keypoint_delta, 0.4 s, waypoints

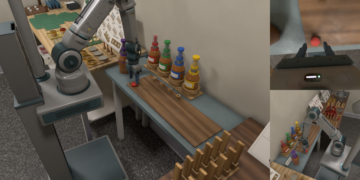R -20 760 1090, 0 100 0, 56 0 -83, 58. Base. Camera 816, -1 61 79, 100 2 0

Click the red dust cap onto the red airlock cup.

R501534500499501499499501499 B500500500
